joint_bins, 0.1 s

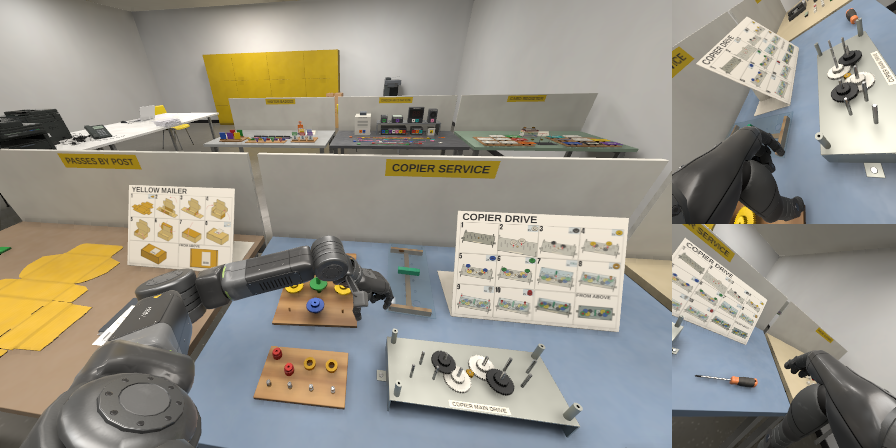R joints -31 63 45 131 57 -52 22, 405 -412 222, 42 2 -91, 91 4 42, 96, tips 15 -12 123, 21 106 124, 4 106 125, -13 107 122, -28 104 102. L joints 42 61 -44 114 60 -62 16, 461 250 91, 0 0 -100, -88 48 0, 42, tips 15 -7 124, 15 -86 125, 6 -44 74, -10 -40 66, -21 -39 59. Torso joints 294. Base. Head 38 30. Camera 81 55 608, 66 53 -52, 62 -79 -2

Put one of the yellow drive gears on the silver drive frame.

128 128 128 128 128 128 128 255 128 128 128 128 128 128 128 128 128 128 128 128 128 128 128 128 131 130 116 136 133 116 112 128 128 128 128 128 128 128 128 128 128 128 128 128 128 128 128 128 128 128 128 128
